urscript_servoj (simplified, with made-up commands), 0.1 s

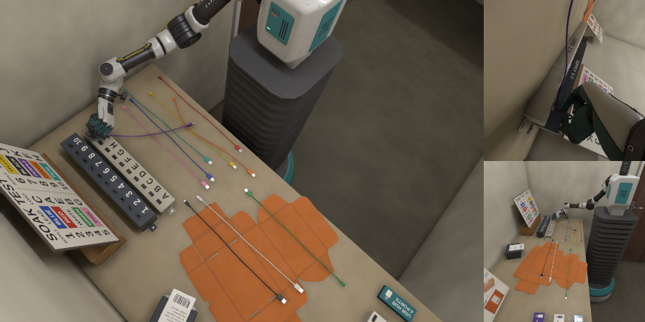R joints 23 25 58 96 -45 -158, 619 -339 881, 92 -12 -37, 14 99 1, 0, tips 16 38 107, 19 52 108, 7 45 63, -10 43 56, -22 42 51. Torso joints 458. Base. Camera 755 381 2041, -36 -20 -91, -68 73 11
servoj([0.3981, 0.4400, 1.0146, 1.6738, -0.7781, -2.7610])
rq_move(255)
set_thumb([0.016, 0.038, 0.107])
set_index([0.019, 0.052, 0.108])
set_middle([0.007, 0.045, 0.063])
set_ring([-0.010, 0.043, 0.056])
set_little([-0.022, 0.042, 0.051])
set_torso([0.458])
set_base([0.000, 0.000, 0.0000])

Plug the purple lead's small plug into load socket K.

servoj([0.4099, 0.4385, 0.9499, 1.7065, -0.7908, -2.8192])
set_thumb([0.019, 0.051, 0.100])
set_index([0.022, 0.040, 0.100])
set_middle([0.006, 0.045, 0.063])
set_base([0.000, 0.000, 0.0001])
